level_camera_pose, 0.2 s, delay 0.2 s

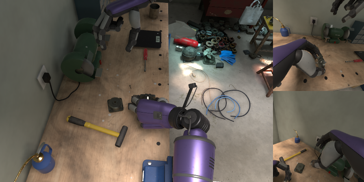R -69 659 718, -18 89 -42, -95 -26 -15, 88, tips 27 25 218, 42 139 220, 10 139 219, -17 70 115, -37 68 104. L 85 909 590, -3 71 70, 100 0 5, 70, tips 25 -32 218, 42 -130 219, 11 -126 219, -18 -75 98, -39 -73 89. Camera 981, 3 81 58, 100 -3 0
R483665430482589458405474485088t500500500i500500500m500500500r500500500l500500500 L521727398497571570600500505070t500500500i500500500m500500500r500500500l500500500

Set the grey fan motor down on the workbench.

R483665430482589458404474485088t500499500 L521728397496571570600500505055t506449486i496527494m500522492r499499500l501501500
